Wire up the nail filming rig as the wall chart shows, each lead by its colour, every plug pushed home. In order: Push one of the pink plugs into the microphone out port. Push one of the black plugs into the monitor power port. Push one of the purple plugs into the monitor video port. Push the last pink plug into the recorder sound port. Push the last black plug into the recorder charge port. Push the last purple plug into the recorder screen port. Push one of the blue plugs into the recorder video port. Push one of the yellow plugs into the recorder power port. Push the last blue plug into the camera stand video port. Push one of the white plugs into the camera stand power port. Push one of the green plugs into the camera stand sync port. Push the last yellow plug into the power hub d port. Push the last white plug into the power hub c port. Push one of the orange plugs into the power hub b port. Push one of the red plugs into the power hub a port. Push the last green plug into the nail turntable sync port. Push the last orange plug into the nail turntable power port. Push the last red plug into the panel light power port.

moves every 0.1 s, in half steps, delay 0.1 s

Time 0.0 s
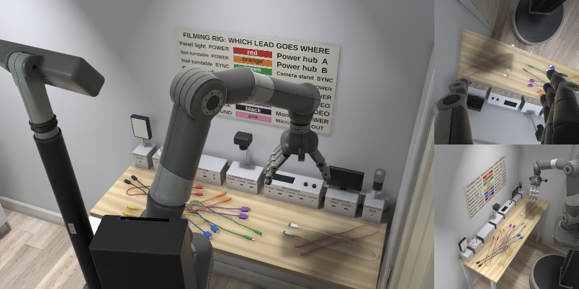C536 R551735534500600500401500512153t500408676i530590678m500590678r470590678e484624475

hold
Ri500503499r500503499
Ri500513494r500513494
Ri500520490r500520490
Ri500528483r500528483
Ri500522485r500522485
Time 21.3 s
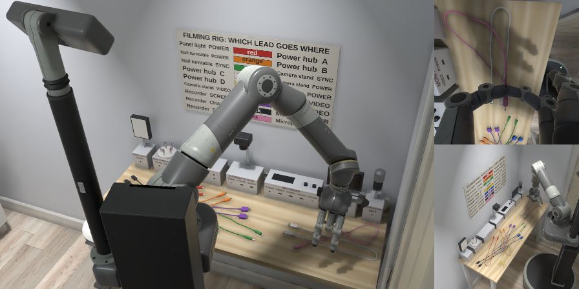C536 R586795536496600503448500414000t500487657i530594676m500508660r470594676e521654534

R559500513501566494500
R558498515499564494500
R560500515499564494500
R558502515499566494500e510536516
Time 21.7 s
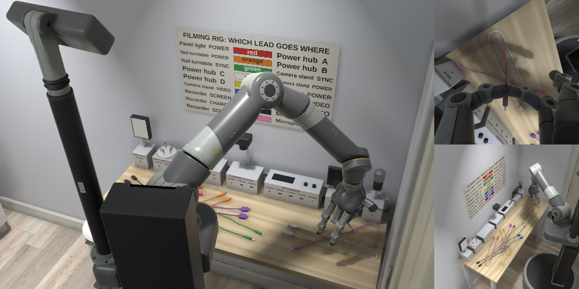C536 R598795538501600503417503445000t500487657i530594676m500508660r470594676e523659537

R558510515499566494500e514546516
R560522515497564493500e515558519
R558542517497564493500
R556558517497562493500
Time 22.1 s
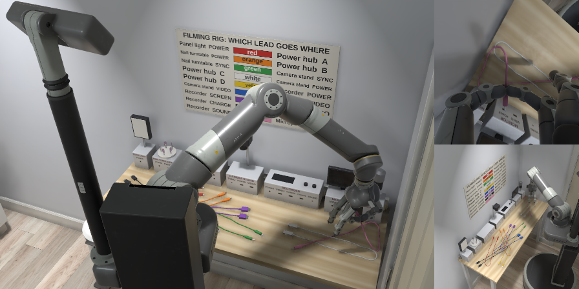C536 R613800542506600499400506499000t500487657i530594676m500508660r470594676e527675542

R550566520497550495500
R541564523498538498500
R529550525500524498500
R519532523501510496500
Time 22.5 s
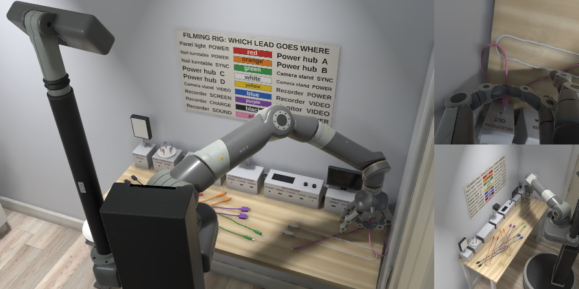C536 R621813546506600495404507527000t500487657i530594676m500508660r470594676e532691542

R509516518
R504508513500500498500t500507496i500500501m500488493r500500501
R503502507t500505498i500499501m500492496r500499501
Rt500504498m500493496
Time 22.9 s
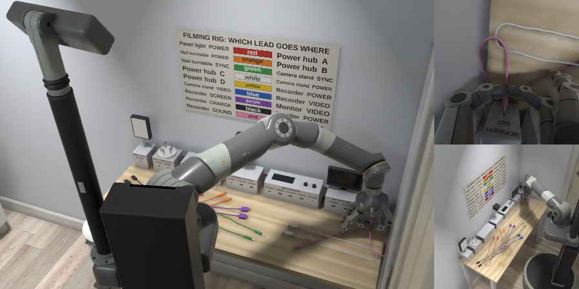C536 R623816550507600495405509530000t500487657i530595676m500508660r470595676e533698542

R500500500i500499500r500499500
Rm500493496
Ri500501500r500501500
hold
R500500502
R501500506
R502500512
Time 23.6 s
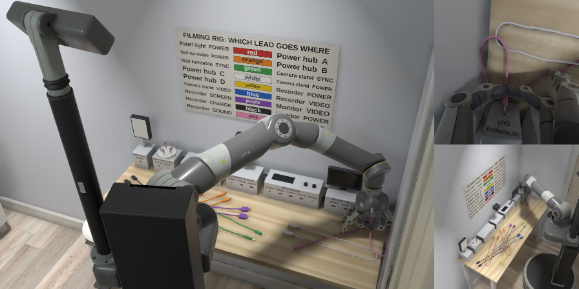C536 R624816550508600495405509530000t500487658i530595677m500508660r470595677e533698542

R504500513
R505502509
R503502507
R501504506
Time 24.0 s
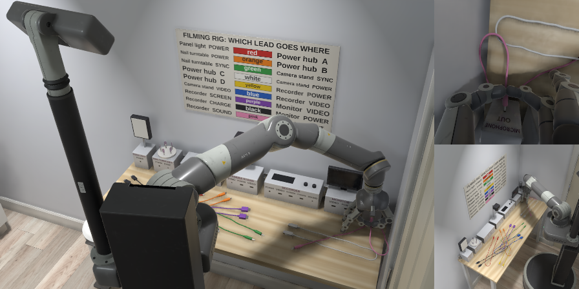C536 R624816552508600495405509530000t500487658i530595677m500508660r470595677e534700541

R503504507
R503504507
R499498506
R496490510
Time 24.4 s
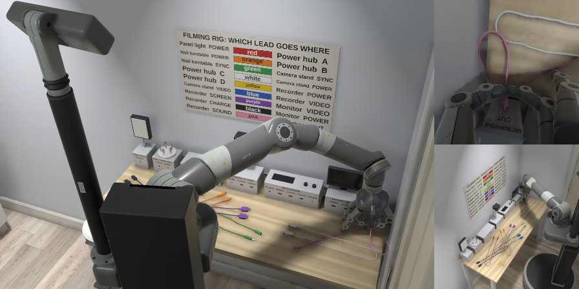C536 R625817553508600495405509530000t500487658i530595677m500508660r470595677e534702541

R496486514m500492496
R498486516t500505497m500491495
R502490516t500507496m500489494
R503494517m500488493
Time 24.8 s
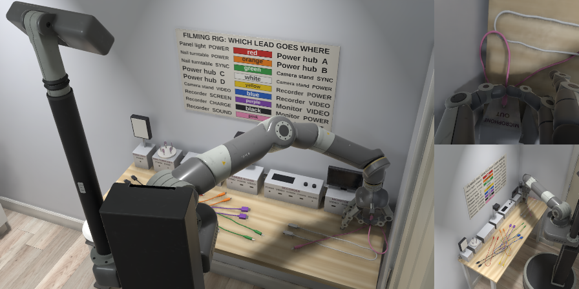C536 R624815555508600495405509530000t500487658i530595677m500508660r470595677e533701542

R505496517t500509495m500486492
R505496521t500510494m500485491
R507496523
R506496525
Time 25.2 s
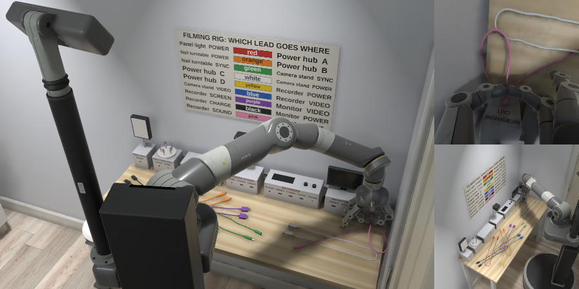C536 R625815556507600494405509530000t500487659i530595677m500508661r470595677e534703541

R506496525
hold
hold
R498494516
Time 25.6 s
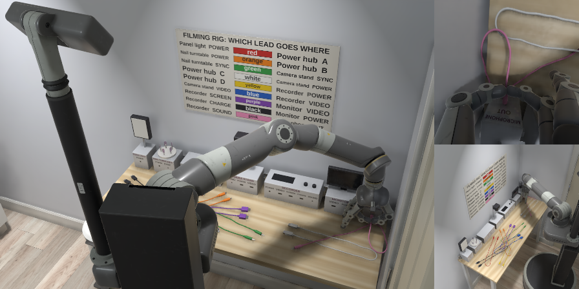C536 R625815556507600494405508530000t500487658i530595677m500508661r470595677e534703541

R493494507502498498500
R495494509
R500496516
R505496521
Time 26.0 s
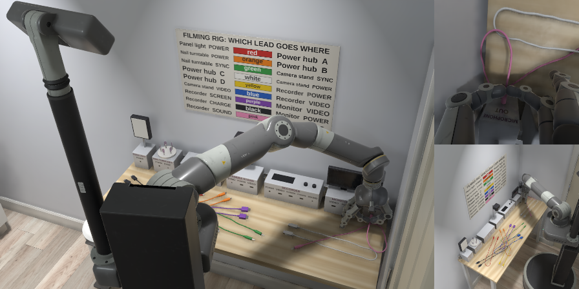C536 R624815556507600494405509530000t500487659i530595677m500508661r470595677e533701542

R508496526
R506496527
R505496523
hold
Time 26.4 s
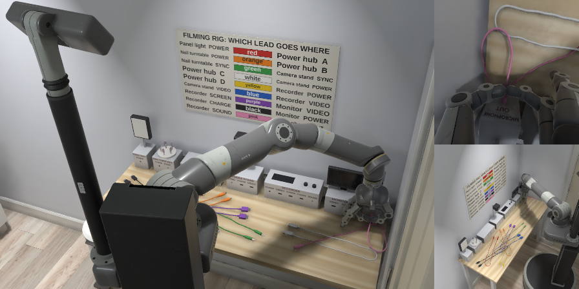C536 R625815557507600494405508529000t500487659i530595677m500508661r470595677e534703541

hold
R500496514i500500499
R495496505t500506495i500508496m500490493r500505497
R495496503t500498498i500517491m500501497r500511494
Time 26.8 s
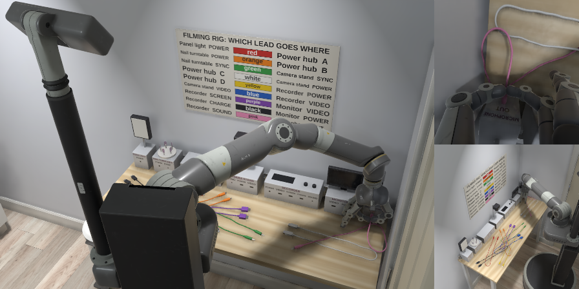C536 R625815557507600495405509529000t500487659i530594677m500508661r470595677e533702542

Rt500493500i500523487m500509499r500522487
R498494502t500493500i500519487m500511500
R498490498t500493499i500513490r500517488
R495482491i500509492r500512491
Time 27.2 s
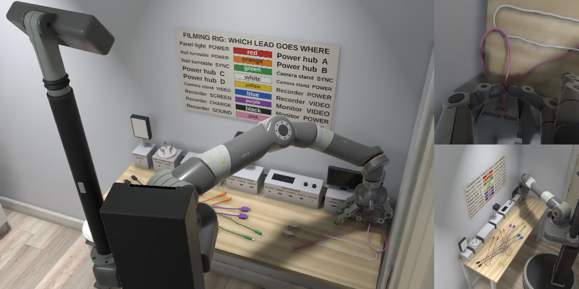C536 R624814557508600495405509529012t500481659i530618663m500516660r470615665e532700543

R486476486500498500500t500499499m500501500
R463468490500494500500
R439466501500492502500e460426526
R411470515502486502500
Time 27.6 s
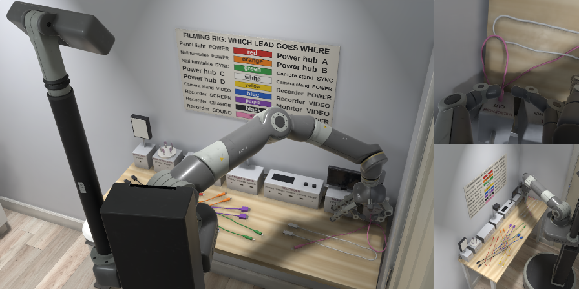C536 R620809555508600496404509527017t500479657i530624657m500518660r470624658e529693545

R389480527502482502500t500501500
R375488537500480502500
R368494542500478502500
R368498542501478504500
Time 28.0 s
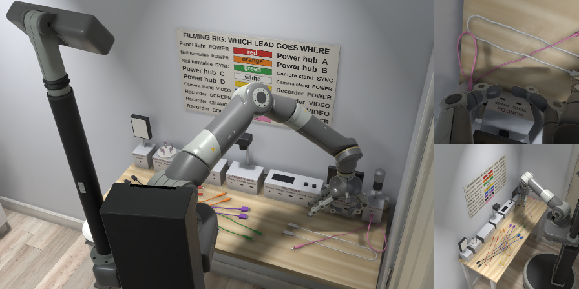C536 R597805561508600498401508515016t500479657i530625657m500518660r470624658e514675554

R368500542501478504500
R368500542501478504500e429452513
R368500542499478504500e432456510
R370500543499478504500
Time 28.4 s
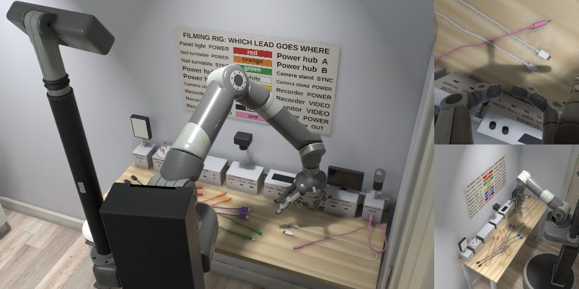C536 R568804570506600501400506498015t500480657i530625657m500518660r470624658e497663559

R370502543501478504500
R368500542501478504500
R368498542501478504500
R370500543501478504500
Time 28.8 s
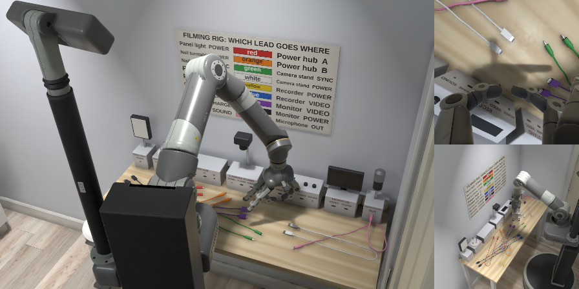C536 R539804580504600503402505481015t500480657i530625657m500518660r470624658e481655560

R370502543501478504500
R370500541499478504500e432484498
R368500542500478502500
R368500540502478502500
